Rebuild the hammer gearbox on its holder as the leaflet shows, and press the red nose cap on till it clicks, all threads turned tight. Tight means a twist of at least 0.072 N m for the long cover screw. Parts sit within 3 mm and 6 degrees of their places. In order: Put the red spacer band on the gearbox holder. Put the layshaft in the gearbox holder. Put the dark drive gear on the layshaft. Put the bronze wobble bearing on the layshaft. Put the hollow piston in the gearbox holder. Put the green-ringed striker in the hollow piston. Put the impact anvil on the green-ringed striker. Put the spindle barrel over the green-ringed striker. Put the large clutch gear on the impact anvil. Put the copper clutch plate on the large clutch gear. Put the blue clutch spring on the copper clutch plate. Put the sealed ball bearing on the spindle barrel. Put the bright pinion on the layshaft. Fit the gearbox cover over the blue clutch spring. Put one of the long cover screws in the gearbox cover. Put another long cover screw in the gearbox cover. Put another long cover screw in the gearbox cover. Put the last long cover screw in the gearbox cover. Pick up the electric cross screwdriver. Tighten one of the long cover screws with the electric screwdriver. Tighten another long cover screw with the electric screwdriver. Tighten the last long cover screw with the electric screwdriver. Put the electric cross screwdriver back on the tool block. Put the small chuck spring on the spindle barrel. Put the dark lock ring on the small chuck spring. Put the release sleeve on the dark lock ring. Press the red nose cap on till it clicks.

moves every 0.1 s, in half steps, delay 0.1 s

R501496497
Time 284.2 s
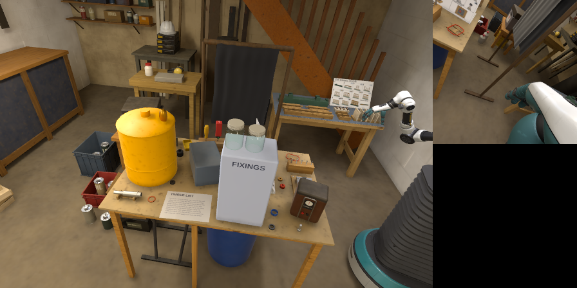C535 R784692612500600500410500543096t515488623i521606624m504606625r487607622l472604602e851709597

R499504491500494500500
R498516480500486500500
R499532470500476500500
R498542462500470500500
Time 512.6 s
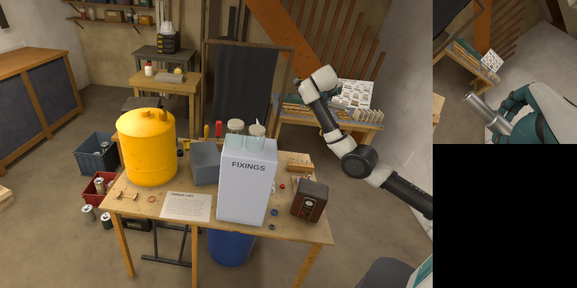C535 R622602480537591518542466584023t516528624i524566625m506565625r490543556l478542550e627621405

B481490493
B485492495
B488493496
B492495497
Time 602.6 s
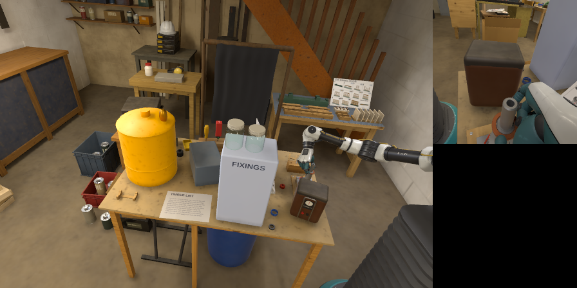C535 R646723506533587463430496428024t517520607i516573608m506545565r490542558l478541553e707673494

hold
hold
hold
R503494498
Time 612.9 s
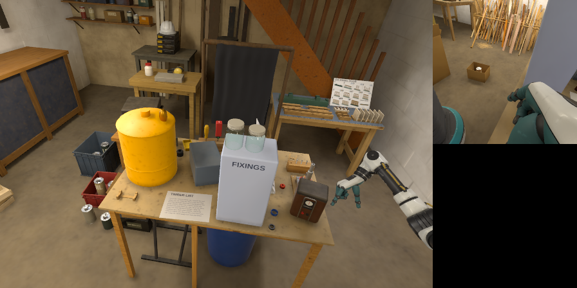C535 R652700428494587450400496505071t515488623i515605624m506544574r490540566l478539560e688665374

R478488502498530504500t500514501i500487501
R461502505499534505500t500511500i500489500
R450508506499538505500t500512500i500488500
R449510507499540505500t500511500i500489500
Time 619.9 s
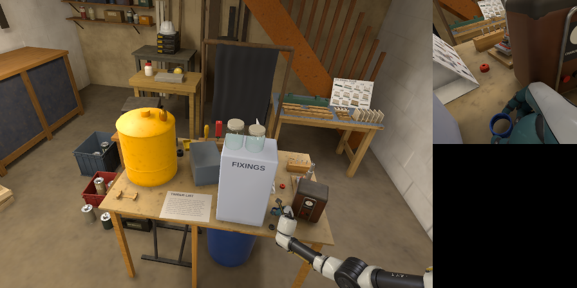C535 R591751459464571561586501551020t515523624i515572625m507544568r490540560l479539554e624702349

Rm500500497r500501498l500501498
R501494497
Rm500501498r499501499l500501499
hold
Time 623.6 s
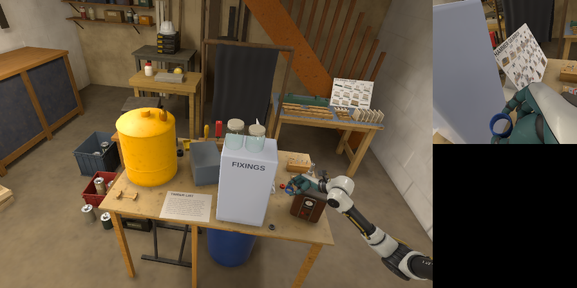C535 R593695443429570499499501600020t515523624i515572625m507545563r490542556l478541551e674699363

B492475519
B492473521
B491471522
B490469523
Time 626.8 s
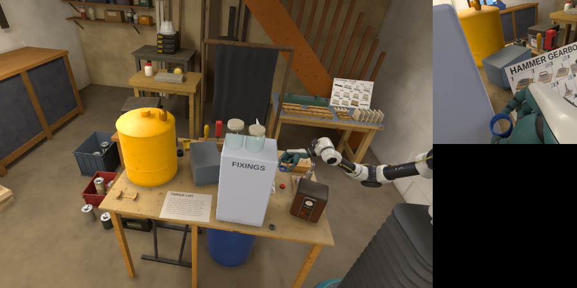C535 R594695482448570452433501574020t515523624i515572625m507545563r490542556l478541551e708699476

B487458532
B488460530
B488461529
B488462528
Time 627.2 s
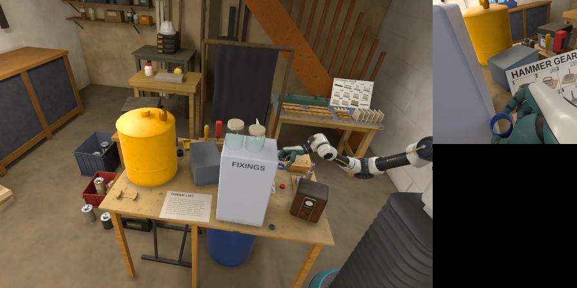C535 R592695486453570447426501567020t515523624i515572625m507545563r490542556l478541551e706699491

B489464527
B490466526
B490466525
B490468524
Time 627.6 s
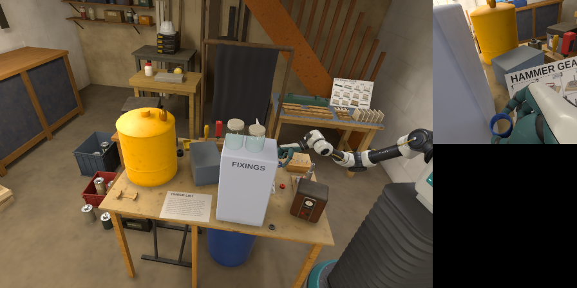C535 R590695490457570443421501561020t515523624i515572625m507545563r490542556l478541551e703699504

B490470522
B491472521
B492474520
B492476518
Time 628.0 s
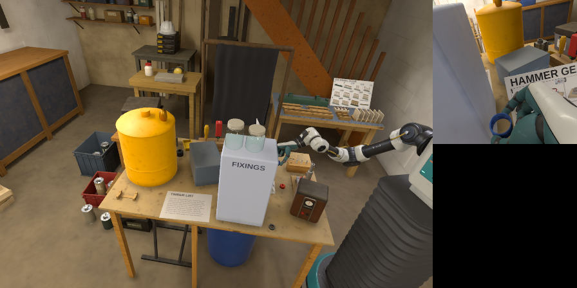C535 R588695493461570441417501555020t515523624i515572625m507545563r490542556l478541551e700699515

B492477517
B494480515
B494482514
B495484512
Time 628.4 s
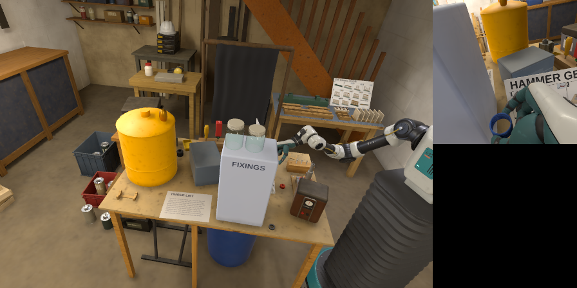C535 R587695495464570439414501551020t515523624i515572625m507545563r490542556l478541551e697699523

B495486511
B496488509
B497490507
B498493505
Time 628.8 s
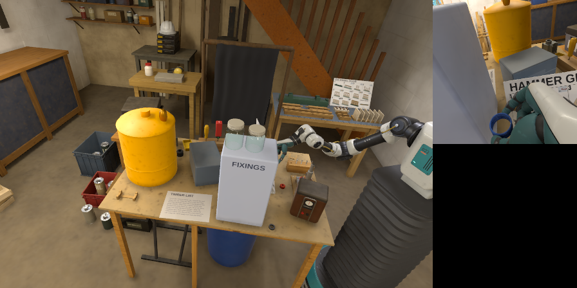C535 R585695497466570438412501548020t515523624i515572625m507545563r490542556l478541551e695699528

B498495504
hold
B500499501
B499499501
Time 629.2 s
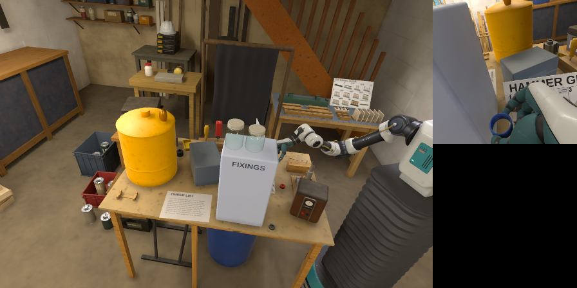C535 R585695497467570437412501547020t515523624i515572625m507545563r490542556l478541551e694699530

Rt500510498r500501500 B497497503
B496495505
B494493506
B492492507
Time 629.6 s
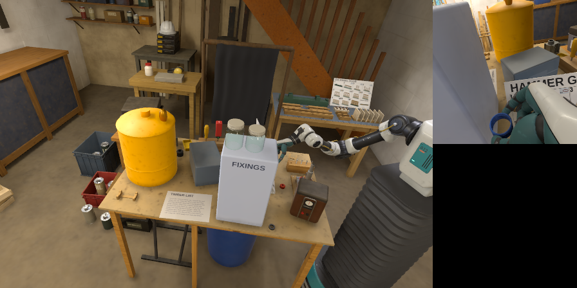C535 R585695497468570437411501546020t515523624i515572625m507545563r490543556l478541551e694699531

B491490509
B490489511
B488487513
B486485514
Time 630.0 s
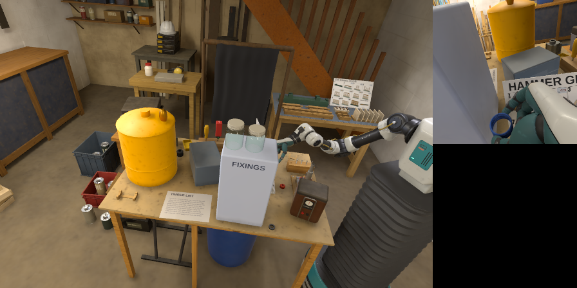C535 R587695498469570436410501544020t514523624i515572625m507545563r490543556l478541551e694699535

B485484515
B484483517
B482481519
B481479520
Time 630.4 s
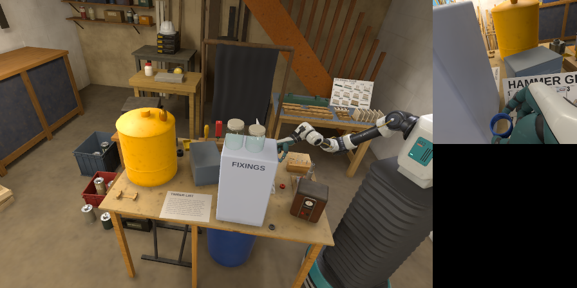C535 R589695499472570435408501540020t514523624i515572625m507545563r490543556l478541551e695699541

B480478521
B478476523
B477475524
B476474525
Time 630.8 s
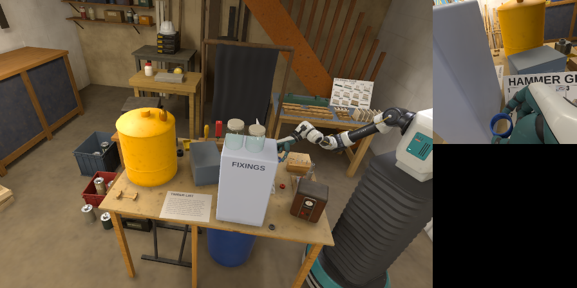C535 R592695500477571433406501534020t514523624i515572625m507545563r490543556l478541551e695699549

B475472526
B474471527
B474470528
B473469529
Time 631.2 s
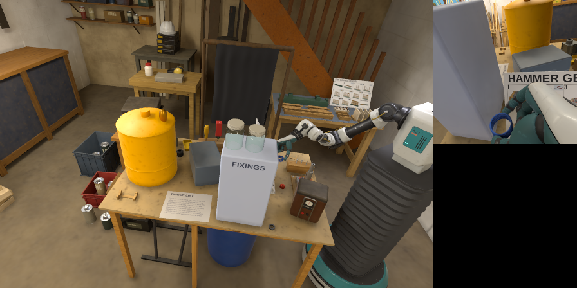C535 R596695503482570431404501526020t514523624i515572625m507545563r490543556l478541551e695699559

B471468530
B470468531
B470467532
B470466532
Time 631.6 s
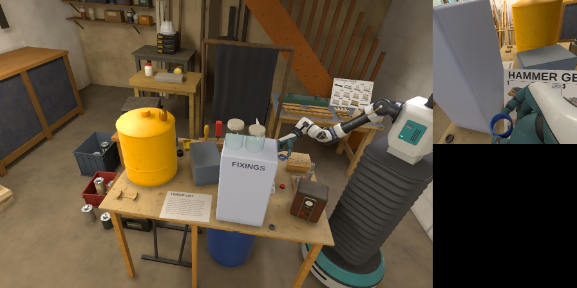C535 R599695506488571430402501518020t514523624i515572625m507545563r490543556l478541551e693699571

B469465533
B468464534
Rt502510498 B468464534
B468464534
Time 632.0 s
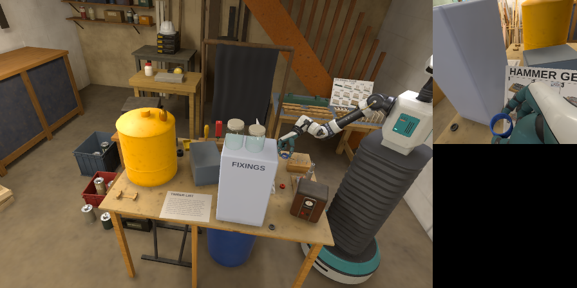C535 R603695509495570429400501508020t514523624i515572625m507545563r490543556l478541551e690699583

B467463535
B467463535
B466462535
B466462536
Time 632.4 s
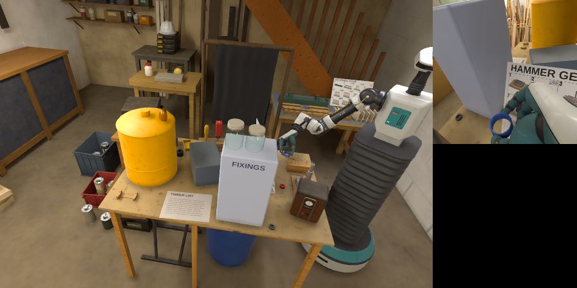C535 R607695513502570429400501497020t515523624i515572625m507545563r490543556l478541551e686699596

B467463536
B468463535
B467463535
B467464534
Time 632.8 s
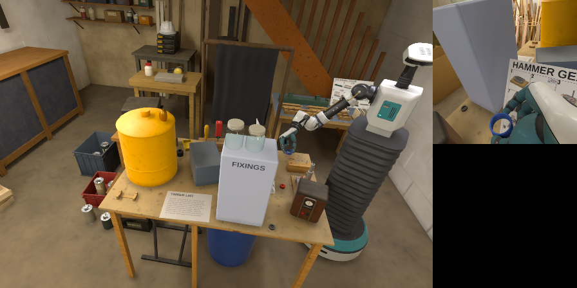C535 R611695518510570430401501487020t515523624i515572625m507545563r490543556l478541551e680699608

B467463534
B468464534
B468464534
B469465533
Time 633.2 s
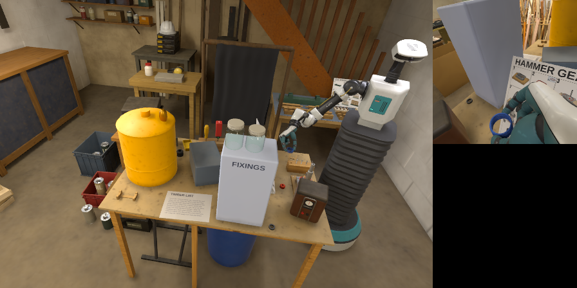C535 R614695523517570431403501476020t515523624i515572625m507545563r490543556l478541551e673699620

B470466532
B470467532
B470467532
B472468530
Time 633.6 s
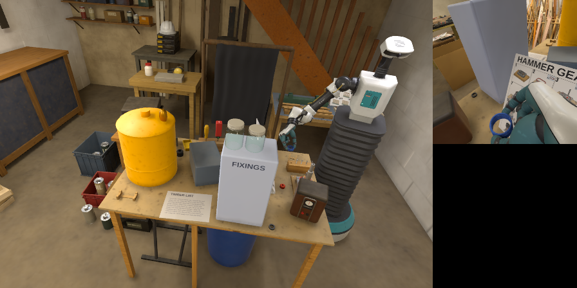C535 R616695528524570433406501467020t515523624i515572625m507545563r490543556l478541551e665699630

B472469529
B473471528
B474471528
B476472526
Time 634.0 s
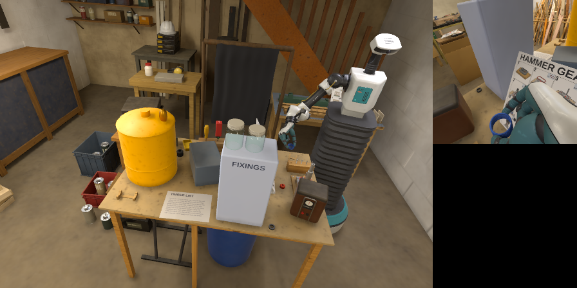C535 R617695532530570436409501459020t515523624i515572625m507545563r490543556l478541551e658699638

B476474525
B477475524
B479476522
B480478521
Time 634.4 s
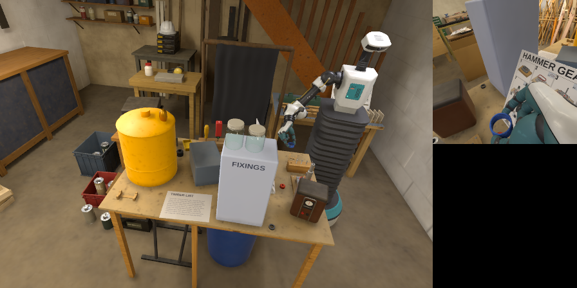C535 R618695536535570438412501452020t515523624i515572625m507545563r490543556l478541551e650699645

B481479520
B482481519
B483482517
B485484515
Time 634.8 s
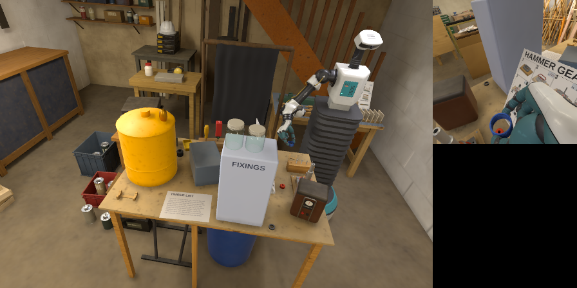C535 R619695539538570440415501447020t515523624i515572625m507545563r490543556l478541551e644699650

B487486514
B488487513
B489488511
B491490509
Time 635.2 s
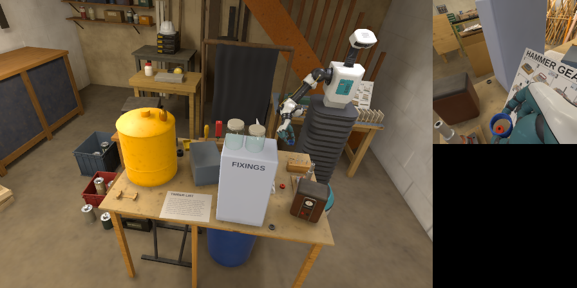C535 R619695542541570442418501443020t515523624i515572625m507545563r490543556l478541551e640699653

B493492508
B494494506
B495496504
B497497503
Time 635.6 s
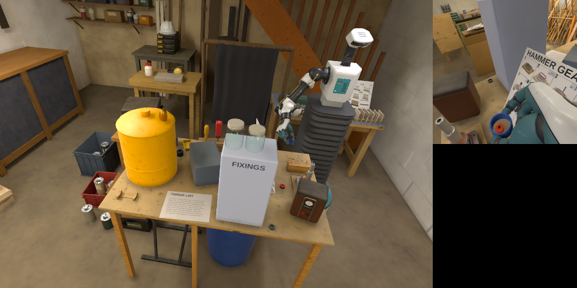C535 R619695543542570443419501441020t515523624i515572625m507545563r490543556l478541551e637699655

hold
hold
hold
hold
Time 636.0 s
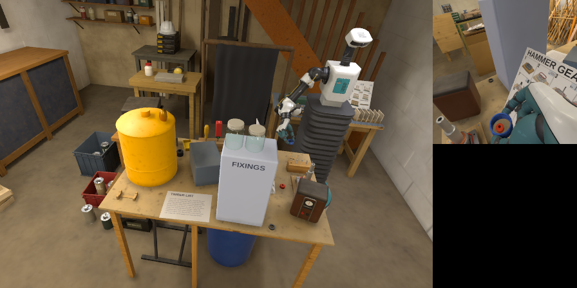C535 R619695543543570443420501441020t515523624i515572625m507545563r490543556l478541551e637699655

hold
hold
R513486487
R525476469
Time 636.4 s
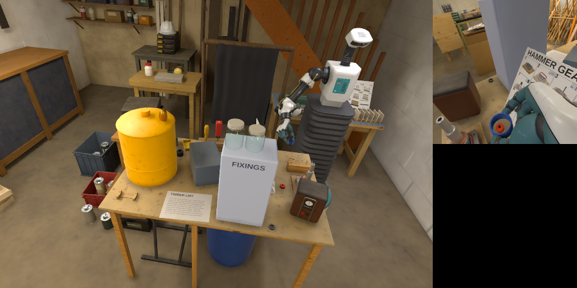C535 R619695543542571443420501441020t515523624i515572625m507545563r490543556l478541551e637699655

R541472448
R551476433
R559482423
R559492423
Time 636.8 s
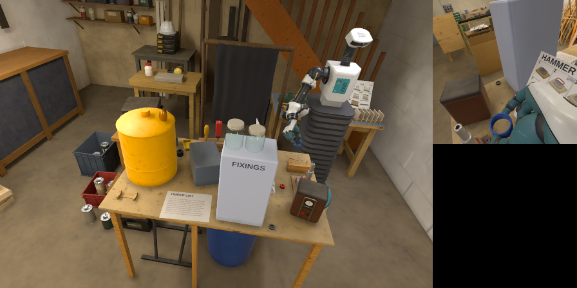C535 R628690531543570443420501440020t515523624i515572625m507545563r490543556l478541551e648701640

R557502424
R555510425499502503500
R552530434
R543550447
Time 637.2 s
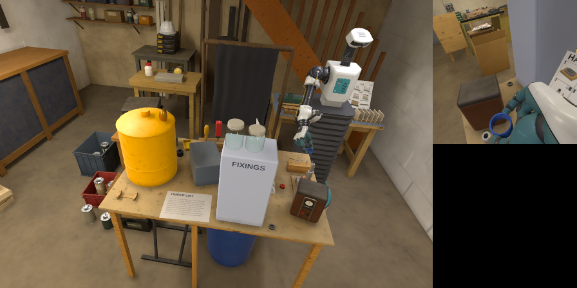C535 R639692515542571443419500441020t515523624i515572625m507545563r490543556l478541551e665699623

R531552463
R522540475
R512518488
R506504499
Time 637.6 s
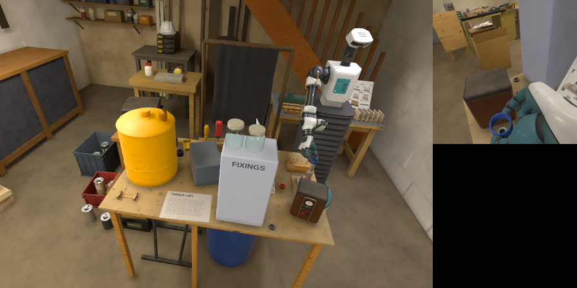C535 R645702508542571443419500441020t515523624i515572625m507545563r490543556l478541551e673698620

hold
hold
hold
R501512502498500501500
R502528503497500502500
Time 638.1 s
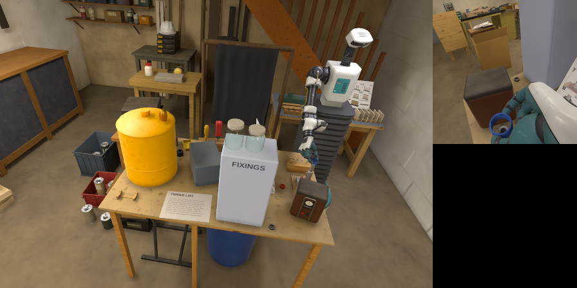C535 R645702507542571443419500441020t515523624i515572625m507545563r490543556l478541551e674698620

R502544503
R502548503
R502548503
R502544503500502500500
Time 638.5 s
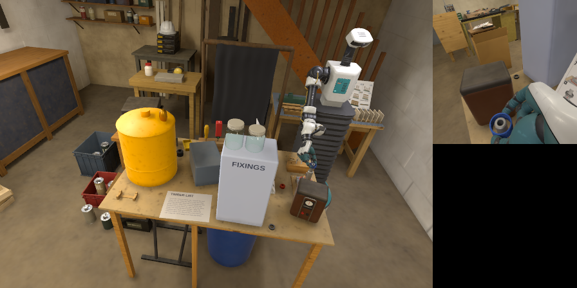C535 R645711508541570442419498441020t515523624i515572625m507545563r490543556l478541551e674700622

R504526502500508500500t500510498
R504512502500516500500
R505504501500520500500
R507502503498520501500
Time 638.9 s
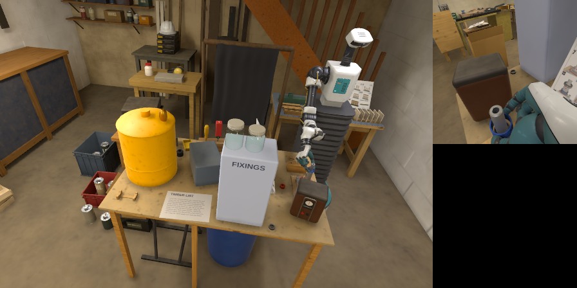C535 R645718508538570440416499446020t515523624i515572625m507545563r490543556l478541551e677701624

R507500503498518501500
R505500504500518500500
R504500502500520500500
R505500501500520500500
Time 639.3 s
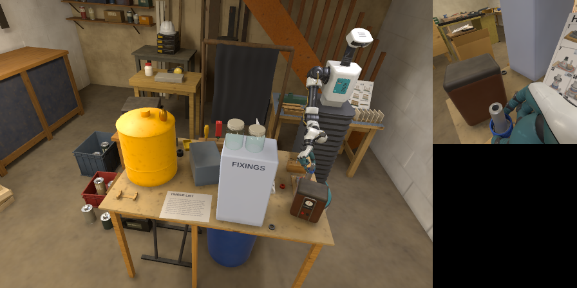C535 R645719508529570435410499457020t515523624i515572625m507545563r490543556l478541551e681702624

R505500501500520500500
R505500501501518502500
hold
R503498501498504501500
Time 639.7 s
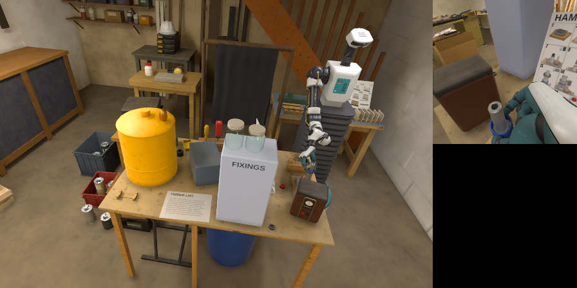C535 R646720508520570432404499471020t515523624i515572625m507545563r490543556l478541551e685701623

hold
hold
hold
R504512502
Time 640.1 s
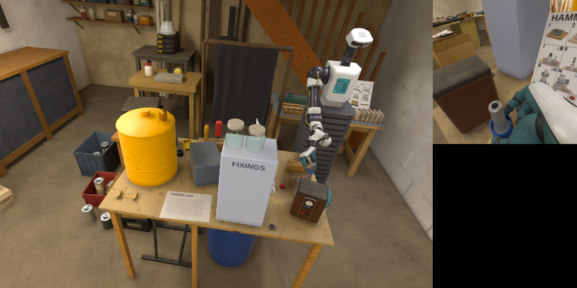C535 R646720508518570431404498472020t515523624i515572625m507545563r490543556l478541551e686701623

R504530502
R502542503
R501542502
R501540502
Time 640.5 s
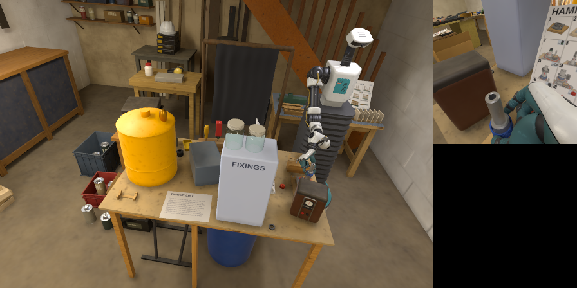C535 R646726508518570431404498472020t515523624i515572625m507545563r490543556l478541551e685702624

R503534501
R504520502
hold
hold
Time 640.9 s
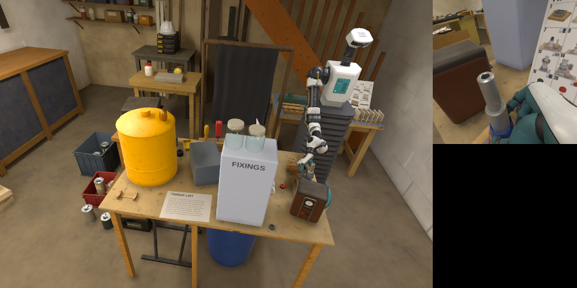C535 R646733508518570431404498472020t515523624i515572625m507545563r490543556l478541551e685702625

hold
Rt501507499i501493499
R503498501t500502500i500498500
Rt500499500i500501500
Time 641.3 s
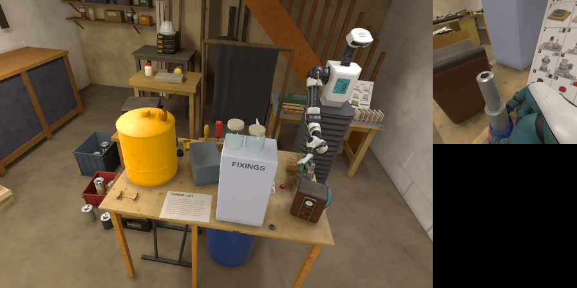C535 R646733508518570431404498472020t515523624i515572625m507545563r490543556l478541551e685703625

Rt500497500i500503500
Rt500495500i500505500
Rt500493500i500506500m500499505r500498503l500499504
Rt500495500i500503500m500500506r500497504l500499503
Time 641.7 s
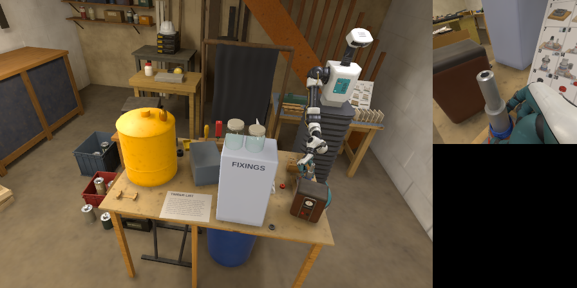C535 R646733508518570431404498472026t515519625i515576625m507545563r490543556l478541551e685703625

Rm500500506r500498507l501498506
R501492502m500500506l501500503
R501472502m500499505r500500504l500500503
R501446502r500500502l500500502
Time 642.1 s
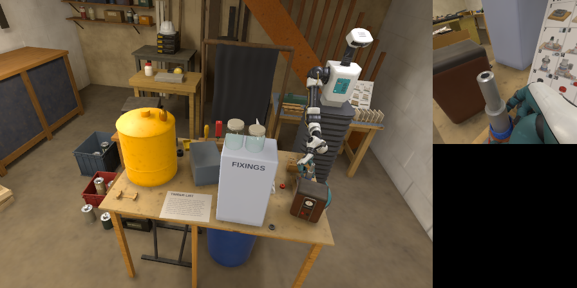C535 R646733508518570431404498472031t515515625i515578625m507544572r490540563l479540557e685703625

R503426501r500500502
R503418501
R503412501r500500501l501500501
R501412502
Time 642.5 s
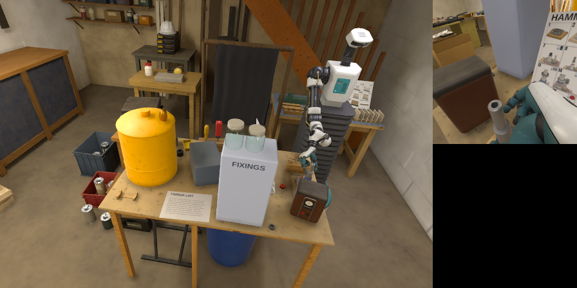C535 R646718508518570431404498472031t515515625i515578625m506543574r490540565l478540559e686702623

R501410502
R503404501
R503394501500496500500
R499390503500492500500
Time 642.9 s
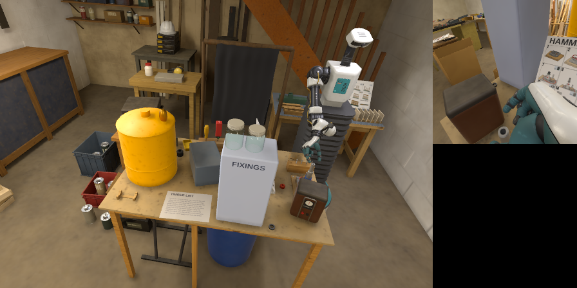C535 R646699508519570431404498472031t515515625i515578625m506543574r490540566l479540559e686698619

R480396514500488500500
R461408528499486498500
R434440546499488498500
R417470556500490500500
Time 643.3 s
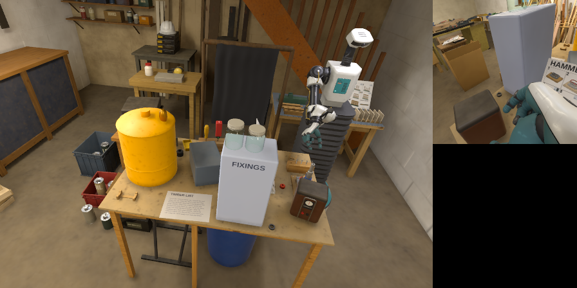C535 R640680511525569432407499464031t515515625i515578625m506543574r490540566l479540559e680693614

R410492563500490500500
R410494563497488499500
R408496564497488499500
R410496563500490500500
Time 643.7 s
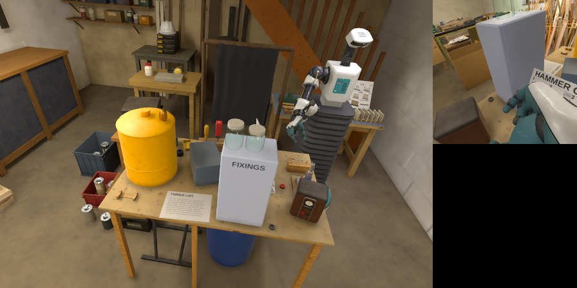C535 R621678524530569434410498457031t515515625i515578625m506543574r490540566l479540559e657696623

R410496563500490500500
R410496563499490498500
R409494561497490499500
R409496561497490499500
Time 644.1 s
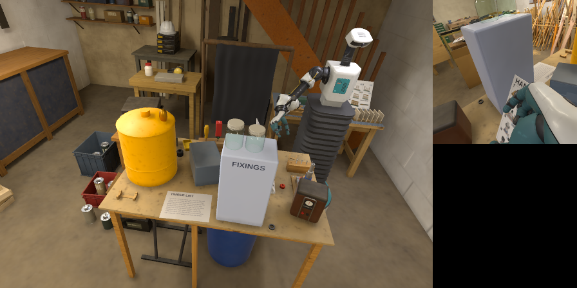C535 R601678537535568436413499451031t515515625i515578625m506543574r490540566l479540559e632691642

R408498564500490500500
R408496564500490500500
R411494562497490499500
R409496561497490499500
